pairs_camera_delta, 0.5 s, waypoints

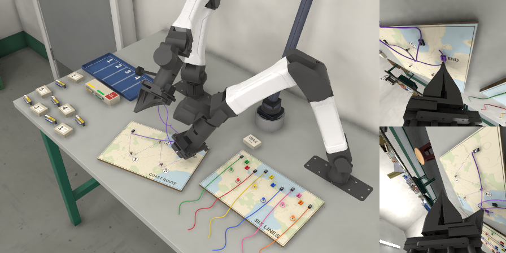R -166 -54 1297, -47 88 -2, 51 29 81, 0. L -11 87 1301, -50 61 61, 61 75 -26, 0. Camera 951, -1 -75 -66

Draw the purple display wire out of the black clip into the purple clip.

L: position x=-3 y=-5 z=+2 rotation rx=+0.3 ry=-0.5 rz=+0.8 grip=+13
